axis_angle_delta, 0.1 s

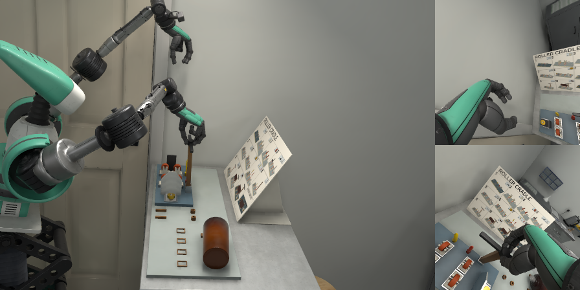R 579 -68 1086, 1 1 -100, 99 -17 1, 12, tips 15 32 124, 23 61 124, 6 59 123, -10 43 56, -22 42 51. L 589 140 1332, 0 0 -100, -93 -37 0, 37, tips 15 -21 124, 24 -73 125, 6 -73 125, -10 -40 66, -22 -39 59. Base. Camera 31 -1465 1648, 40 85 -35, 92 -39 10

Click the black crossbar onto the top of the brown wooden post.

right position: 0.0 -0.1 -2.0; rotation: -0.29 0.96 0.06 1.1; gripper: 0.0; thumb: 0.2 2.2 -0.8; index: -0.1 -1.0 -0.3; middle: 0.0 -0.9 -0.4; ring: 0.0 0.0 0.0; little: 0.0 0.0 0.0
left position: 0.3 0.0 -0.1; rotation: 0.09 1.00 -0.03 0.1; gripper: 3.7; thumb: 0.1 0.0 0.0; index: 0.0 0.0 0.0; ring: 0.0 0.0 0.0; little: 0.0 0.0 0.0
base: 0.0 0.0 0.0
